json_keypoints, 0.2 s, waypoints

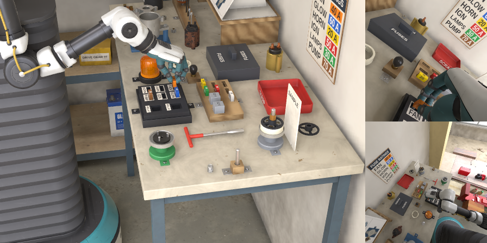R 452 -272 67, 11 1 -99, 99 -5 11, 2, tips 16 40 124, 24 57 126, 6 56 125, -10 43 56, -22 42 51. Base. Camera 144 -1679 895, 19 80 -56, 97 -24 -1
{"arm": {"points": [438.8, -272.7, 186.1, 440.7, -271.3, 65.7, 462.3, -272.4, 67.9], "thumb": [15.7, 39.8, 123.6], "index": [23.9, 56.7, 125.8], "middle": [6.3, 56.5, 125.1], "ring": [-10.0, 43.2, 55.8], "little": [-21.8, 42.0, 50.6]}, "base": [0.0, 0.0, 0.000]}

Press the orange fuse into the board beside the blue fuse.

{"arm": {"points": [441.0, -272.7, 179.9, 443.5, -271.3, 59.5, 463.4, -272.3, 61.6], "thumb": [23.8, 88.8, 87.7], "index": [17.0, 26.3, 108.8], "middle": [4.2, 29.9, 107.6], "ring": [-10.3, 42.6, 56.0], "little": [-21.5, 42.1, 50.5]}, "base": [0.0, 0.1, 0.000]}
